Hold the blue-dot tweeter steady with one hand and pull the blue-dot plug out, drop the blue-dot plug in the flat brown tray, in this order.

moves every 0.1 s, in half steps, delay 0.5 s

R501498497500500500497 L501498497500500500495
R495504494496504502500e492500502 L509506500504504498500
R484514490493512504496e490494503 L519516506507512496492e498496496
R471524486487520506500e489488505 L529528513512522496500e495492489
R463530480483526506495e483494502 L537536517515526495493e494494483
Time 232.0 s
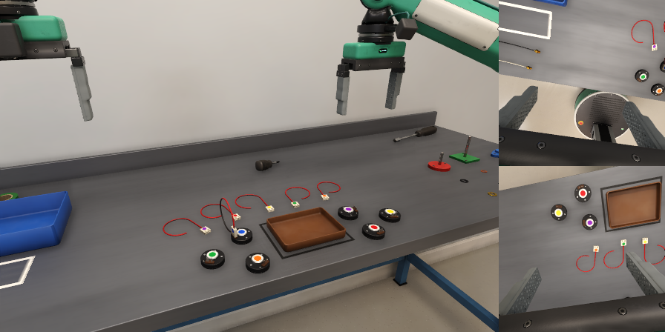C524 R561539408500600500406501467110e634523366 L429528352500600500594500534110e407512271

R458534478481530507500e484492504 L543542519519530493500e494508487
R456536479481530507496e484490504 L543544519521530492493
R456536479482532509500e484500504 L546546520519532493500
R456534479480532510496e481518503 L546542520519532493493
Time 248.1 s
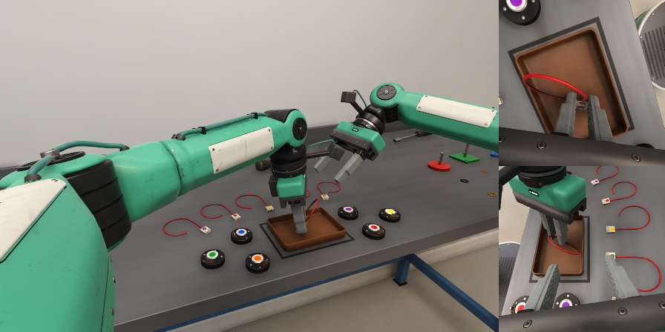C524 R543576408434567466453499588058e643548359 L526595386521598496482500402015e456539315

R496498497 L496498496
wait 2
R498498496
hold
L499498498501500502516
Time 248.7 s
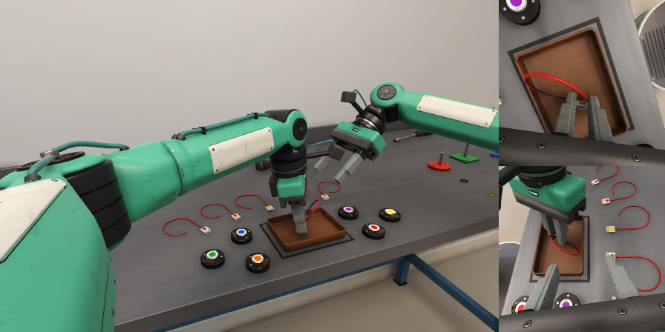C524 R543576408434566466453499588058e643548359 L526595386521598496482500402015e456539315

hold
hold
hold
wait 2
L496484497
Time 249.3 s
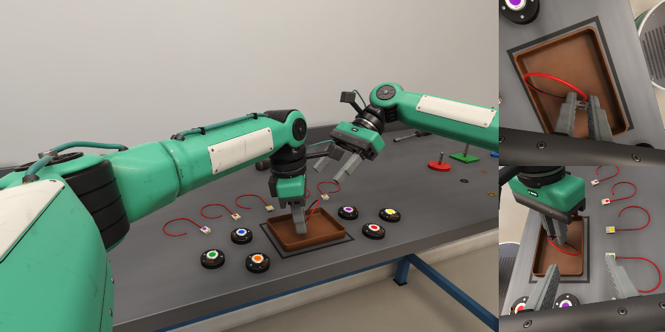C524 R543576408434567466453499588058e643548359 L526595385520598496482500402024e456539315

L492462497e495478503
L488438499e493466504
L485420501e493460504
L483416502e496460504
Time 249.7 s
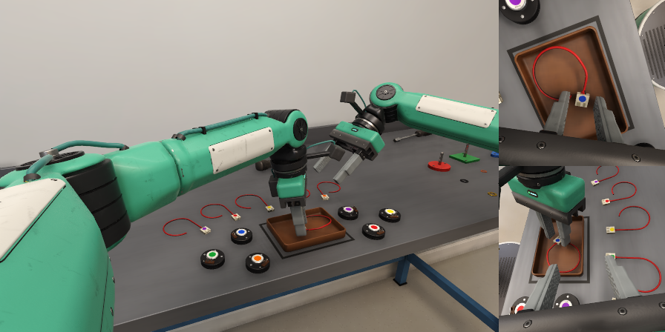C524 R543576408434567466453499588058e643548359 L526595385520598496482500402031e456539315

L482422500e495462503
L487432500
L490444498
L492462497
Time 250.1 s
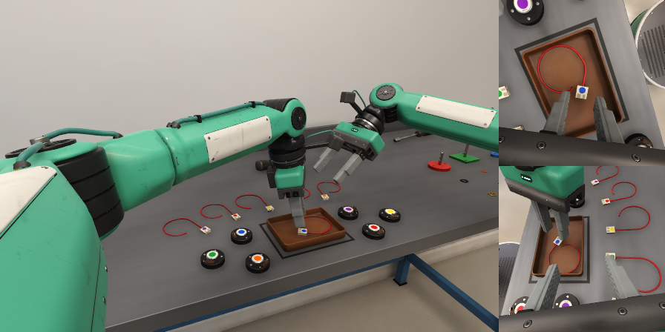C524 R543576408434566466453499588058e643548359 L525588386520598497482500402031e454535315

hold
hold
hold
hold
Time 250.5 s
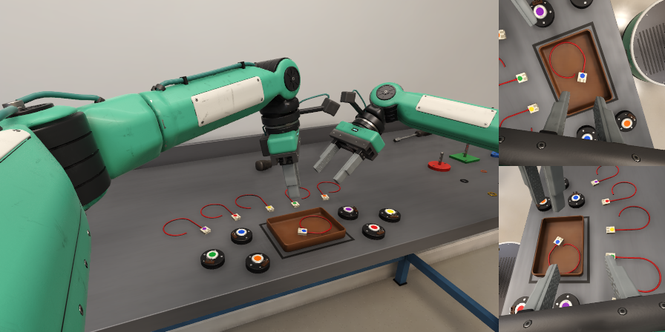C524 R543576408434567466453499588058e643548359 L521572386520598497482500402031e452527316

hold
hold
hold
hold
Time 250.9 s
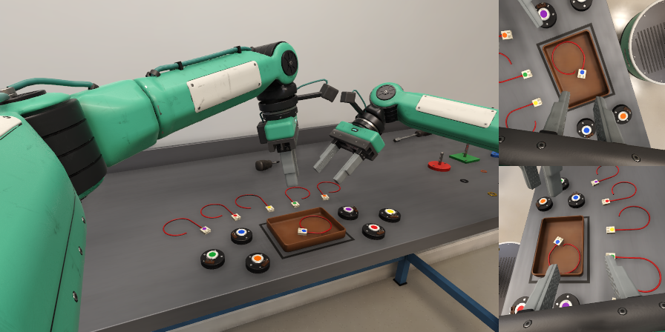C524 R543576408434566466453499588058e643548359 L521568386520598496482500402031e452525316

hold
hold
hold
hold
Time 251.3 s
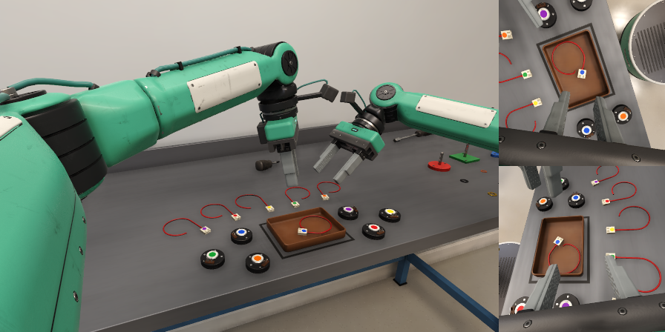C524 R543576408434566466453499588058e643548359 L521568386520598496482500402031e452525316

hold
hold
hold
hold
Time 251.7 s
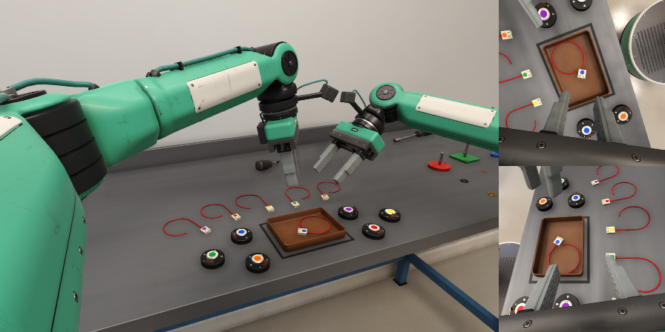C524 R543576408434566466453499588058e643548359 L521568386520598496482500402031e452525316

done
